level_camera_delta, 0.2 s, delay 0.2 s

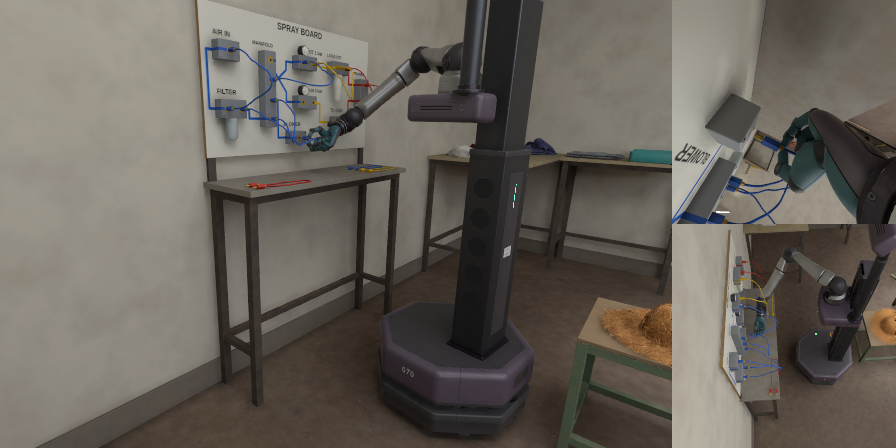R -108 76 1561, -79 -16 -60, -8 99 -15, 0, tips 17 35 107, 20 52 108, 7 45 63, -10 43 56, -22 41 51. Base. Camera 996, 0 25 97, 100 -2 0

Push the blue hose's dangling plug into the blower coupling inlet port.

R491501508500499500500t501505497i501495497m500500500r500500500l500500500 B500500500
